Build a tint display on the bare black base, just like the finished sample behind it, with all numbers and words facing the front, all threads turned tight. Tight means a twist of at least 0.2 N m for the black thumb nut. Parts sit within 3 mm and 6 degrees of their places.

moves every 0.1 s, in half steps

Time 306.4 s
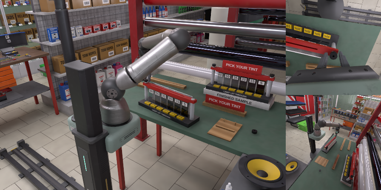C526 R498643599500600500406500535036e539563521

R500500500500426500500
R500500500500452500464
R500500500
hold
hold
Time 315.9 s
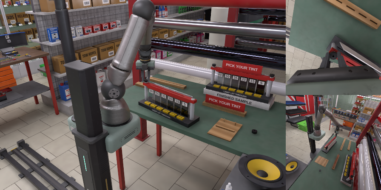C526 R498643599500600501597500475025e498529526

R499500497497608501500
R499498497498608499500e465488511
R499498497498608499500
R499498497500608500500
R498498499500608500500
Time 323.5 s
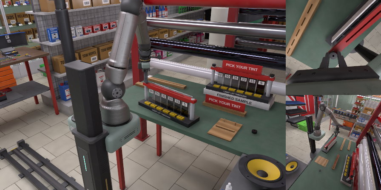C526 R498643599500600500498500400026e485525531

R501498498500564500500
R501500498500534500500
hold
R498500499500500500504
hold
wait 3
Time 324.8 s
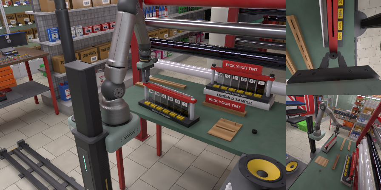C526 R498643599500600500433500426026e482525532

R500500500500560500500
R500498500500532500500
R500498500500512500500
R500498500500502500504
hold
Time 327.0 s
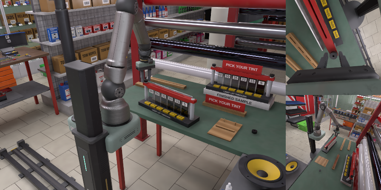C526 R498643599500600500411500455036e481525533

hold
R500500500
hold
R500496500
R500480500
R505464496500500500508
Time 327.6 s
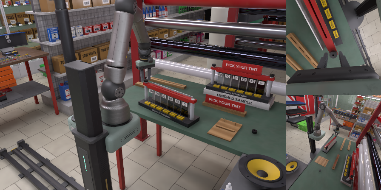C526 R498640598500600500411500455036e479524532

R532460480
R562466459
R587482442
R601498431
R607510426
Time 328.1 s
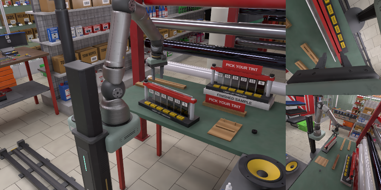C526 R519635584500600500411500455044e477522524

R607516426e538506484
R607518426
R608518427500492500500
R607516428498462499500
R606516427498430499500
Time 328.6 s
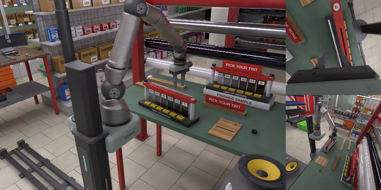C526 R548639564500600500421499439044e490525521

R601516431500410500500
R596516435501398498500e565526461
R591514439501394498500e565528454
R586514439500394500500
R587514442500394500500
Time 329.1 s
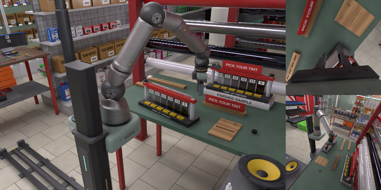C526 R574644547499600500505500400044e508532510

R590514441500396500500
R594514434500398500500
R601516431501406498500e565560439
R604518429501432498500e563566445
R607518426498460499500e561568460
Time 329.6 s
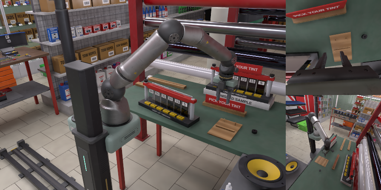C526 R601648528499600500575501434044e526547495

R606520430498480499500
R604524429
R601536431
R594548439
R576568451
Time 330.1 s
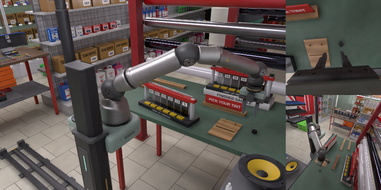C526 R628658509499600500579501438044e542571491

R556578464
R532570483
R514554497
R504528500
R502508501
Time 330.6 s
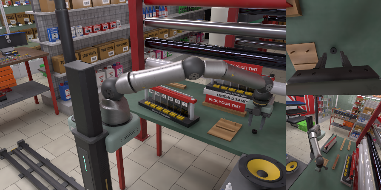C526 R634672505500600500578500438044e549586492

hold
hold
R502516501
R503534502
R503542502e509530496
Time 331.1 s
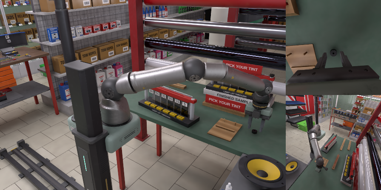C526 R635677505500600500578500438044e550588493

R502536501
R500524500
hold
hold
R500500500500500500460
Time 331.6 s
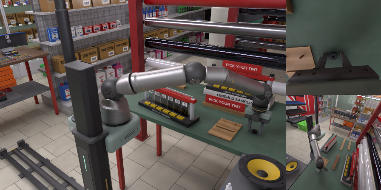C526 R635681505500600500578500438044e551592492

R500500500500500500460
R500500500500500500462
hold
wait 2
R493486503500496500500
R484468506500490500500
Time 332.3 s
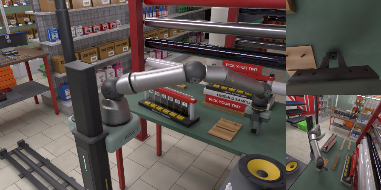C526 R634680506500600500579500439024e550590492

R457448515500474500500
R428436528500456500500
R411430536502440501500
R405434537501428503500
R404438536499420502500e440418471
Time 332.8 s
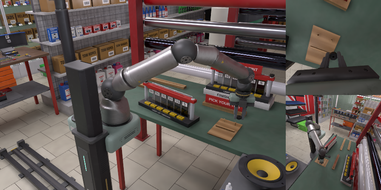C526 R613662514500600499599500487024e538566486

R402438539500414500500e437426469
R402438539502412501500
R403438538501410503500
R403438538501410503500
R402438539501414503500
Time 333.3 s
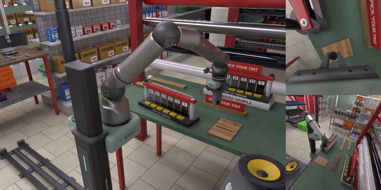C526 R586645524501600500576500565024e520547480

R402440539499420502500e431454485
R402442539500428500500
R408452536502442501500
R420464532501456503500
R451488521501474503500
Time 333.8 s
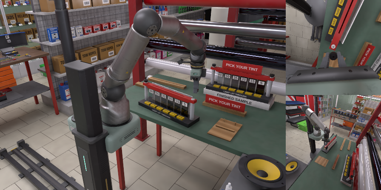C526 R562633534501600499531501595024e502535479

R477506509502488501500
R493510503
R499504502
hold
hold
hold
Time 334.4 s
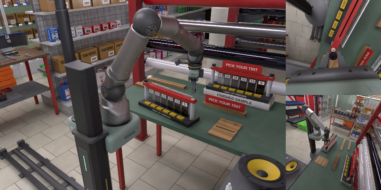C526 R560634534500600500528500596024e501535479

R500516500
R500532500
R500536500
R498530499
R500522500
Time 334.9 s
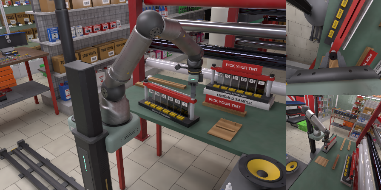C526 R560640534500600500528500596024e505537478

R500514500
R500506500
hold
hold
R500502500500524500500
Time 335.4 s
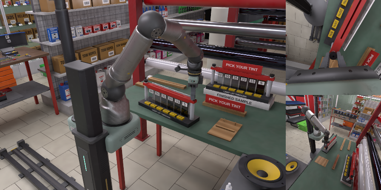C526 R560643534500600500530500595023e506538479

R499502502500552500500
R499502502500580500500e488482533
R499502502500600500500
R501502503500610500500
R501502503500614500500
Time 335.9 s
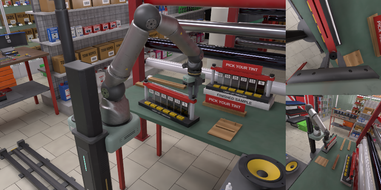C526 R560643534500600500591500540023e502532488

R502502501500614500500e489484540
R502502501500614500500
R502502501500614500500
R503502502500612500500
R503502502500612500500e494496527
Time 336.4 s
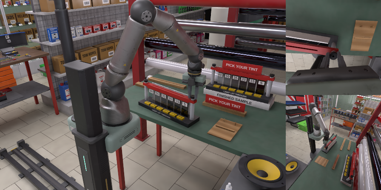C526 R560643534500600500580500440023e499528499

R503502502498614499500
R504502500500614500500
R504500500500612500500
R504500500498612499500e495498518
R504500500498614499500
